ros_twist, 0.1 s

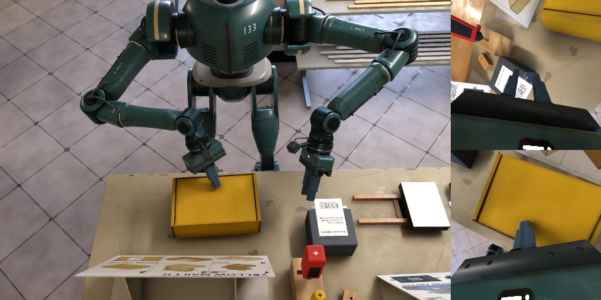R 493 -49 88, 40 30 -87, 61 -80 0, 0. L 553 209 120, 59 -19 -79, -81 -22 -55, 28. Base. Camera 1124 22 1090, -60 -3 -80, 0 100 -4

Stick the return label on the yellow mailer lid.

right_twist: {linear: {x: 0.000, y: 0.000, z: 0.000}, angular: {x: 0.00, y: 0.00, z: 0.00}}
right_gripper: {position: 0.000}
left_twist: {linear: {x: -0.080, y: 0.097, z: 0.030}, angular: {x: 0.56, y: -0.45, z: -0.01}}
left_gripper: {position: 0.033}
cmd_vel: {linear: {x: 0.000, y: 0.000}, angular: {z: 0.00}}
